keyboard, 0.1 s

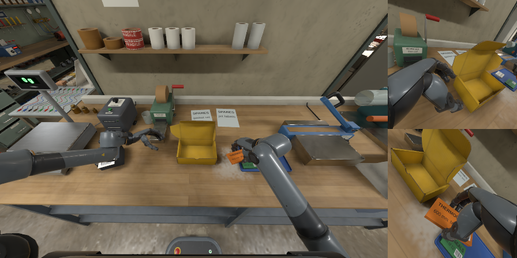R 225 549 355, 0 100 -1, -34 1 94, 53, tips 17 10 123, 27 79 124, 6 79 124, -15 79 121. L -186 544 428, 77 62 -19, -25 1 -97, 58, tips 16 -9 124, 27 -84 125, 6 -84 124, -16 -84 121. Base. Head 0 46. Camera 1536, 0 72 70, 100 0 0

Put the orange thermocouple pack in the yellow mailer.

R> a16 r1 s2 e4 x15 L> x1
